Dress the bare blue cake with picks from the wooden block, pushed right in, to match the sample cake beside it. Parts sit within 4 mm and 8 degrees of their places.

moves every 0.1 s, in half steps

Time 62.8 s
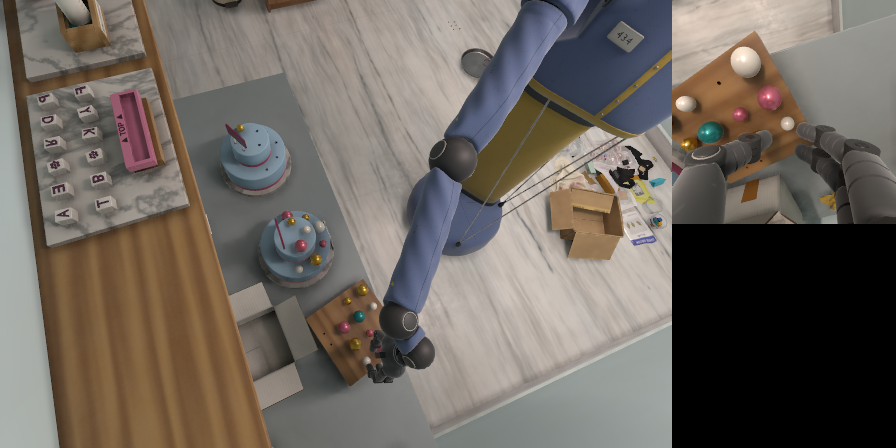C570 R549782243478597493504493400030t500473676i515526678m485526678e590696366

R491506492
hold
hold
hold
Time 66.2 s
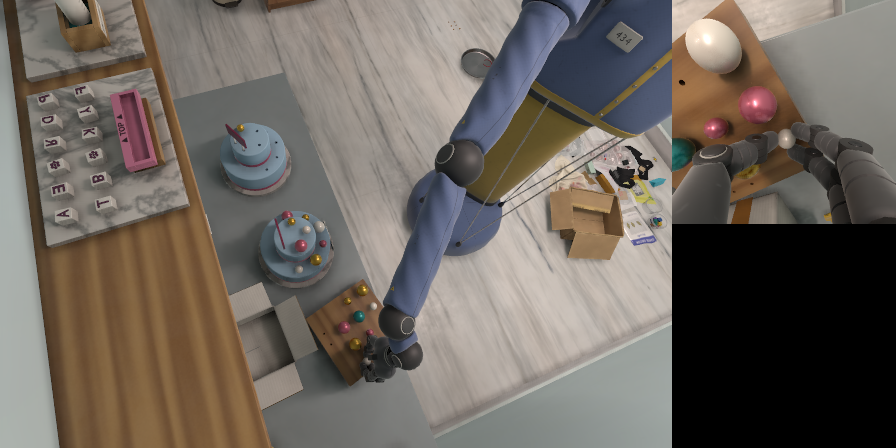C570 R546797242478597491504492400012t500482675i515518677m485515677e592695364

Rt500511496i500491497m500492497
Rt500510496
R503484502
R502466504
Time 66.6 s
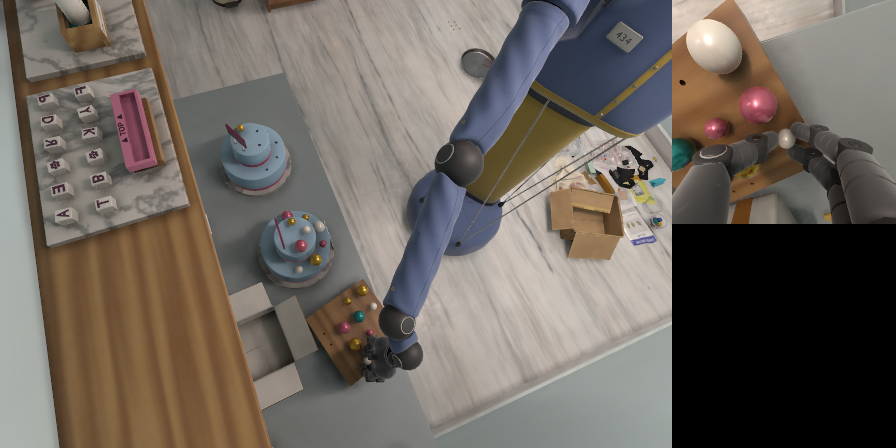C570 R546796242478597491504492400012t500482675i515518677m485515677e592695364

R502444504
R505428503t500511496
R507422507t500513495i500489497m500490497
R505428515500502500500t500515494i500488496m500489496
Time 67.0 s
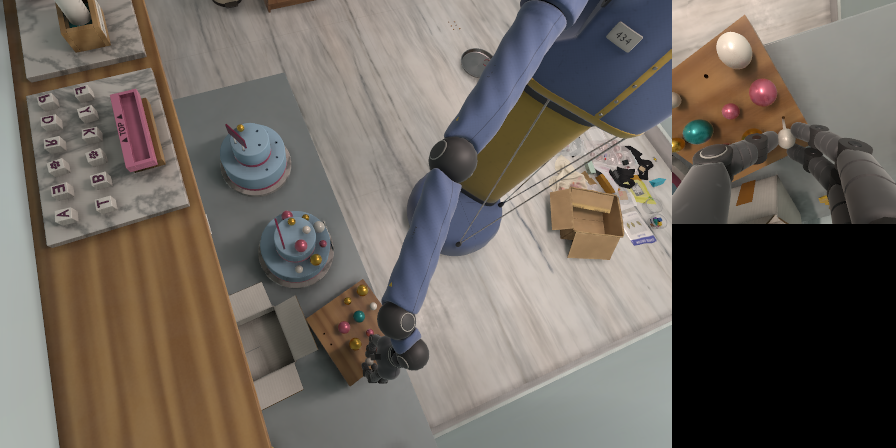C570 R546785242477597491504492400012t500482675i515518677m485515677e589696367

R506432529499506502500t500516493i500487495m500488495
R507426546495510504500t500517493i500486495m500487495
R507424561492512505500
R508426568492512505500
